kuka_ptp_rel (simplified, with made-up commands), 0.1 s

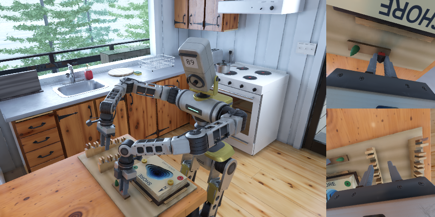R joints 111 40 -109 87 -83 77 -135, 541 -215 133, 21 0 -98, 0 -100 0, 40. L joints 94 8 -103 59 -90 73 -128, 588 37 46, 21 0 -98, 0 100 0, 20. Torso joints 444. Base. Camera 927 770 802, -56 -71 -42, -77 63 -3

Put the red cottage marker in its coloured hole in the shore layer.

L: PTP_REL {A1 0.66, A2 0.03, A3 0.36, A4 0.03, A5 0.34, A6 0.72, A7 -0.13}
L: GRIP(0.0)
